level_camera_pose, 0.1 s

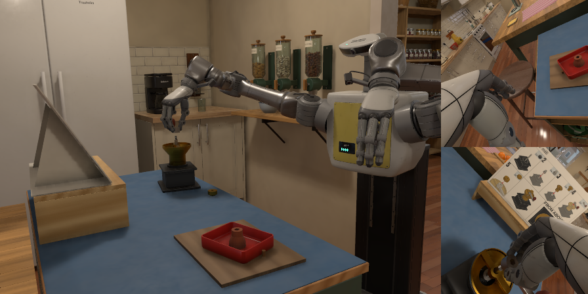R -166 174 1337, -8 100 5, -78 -3 -62, 16, tips 16 34 134, 26 68 135, 7 65 135, -11 47 60. L 320 179 811, 0 100 0, 49 0 87, 104, tips 9 10 133, 25 -112 135, 6 -113 135, -11 -113 131. Base. Camera 390, -1 18 98, 100 4 0
R459544584492600505422497438016t500500500i500500500m500500500r500500500 L580545453500600500549500587104t500500500i500500500m500500500r500500500 B500500500

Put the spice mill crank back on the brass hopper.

R458545584492599507421498439001t500521493i498486495m500493497
